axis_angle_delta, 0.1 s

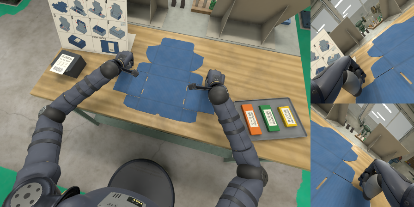R 705 -205 884, 31 0 -95, 95 0 31, 0, tips 21 44 81, 17 48 125, 6 44 74, -10 40 66, -22 39 60. L 703 209 884, 31 0 -95, -95 0 -31, 0, tips 21 -45 81, 17 -47 124, 6 -44 74, -10 -40 66, -22 -39 60. Base. Camera 254 -60 1527, 37 11 -92, 28 -96 -1

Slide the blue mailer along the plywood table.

right position: 0.0 0.0 -1.2; rotation: -0.08 -0.83 -0.55 0.1; thumb: 0.0 0.0 0.0; index: 0.0 0.1 0.0; middle: 0.0 0.0 0.0; ring: 0.0 0.0 0.0; little: 0.0 0.0 0.0
left position: 0.0 -0.1 -1.3; rotation: -0.33 -0.78 -0.52 0.1; thumb: 0.0 0.0 0.0; index: 0.0 0.0 0.0; middle: 0.0 0.0 0.0; ring: 0.0 0.0 0.0; little: 0.0 0.0 0.1
base: 0.0 0.0 0.0
